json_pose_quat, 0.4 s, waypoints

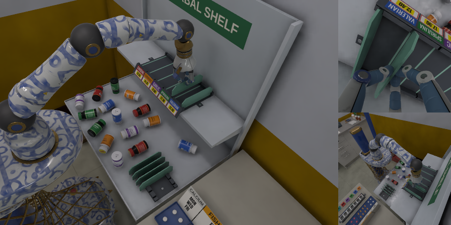R 682 -96 1044, 15 -2 -99, 1 100 -2, 0, tips 0 -10 146, 6 4 145, -5 4 146. Base. Camera 142 -658 1728, 42 50 -76, 81 -59 5
{"arm": {"position": [0.682, -0.096, 1.044], "rotation": [0.076, 0.003, 0.997, -0.011], "gripper": 0.000, "thumb": [0.000, -0.010, 0.146], "index": [0.006, 0.004, 0.145], "middle": [-0.005, 0.004, 0.146]}, "base": [0.000, 0.000, 0.000]}

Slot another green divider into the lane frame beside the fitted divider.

{"arm": {"position": [0.683, -0.096, 1.036], "rotation": [0.088, 0.003, 0.996, -0.016], "gripper": 0.007, "thumb": [0.000, 0.006, 0.137], "index": [-0.011, -0.006, 0.133], "middle": [0.013, -0.008, 0.133]}}
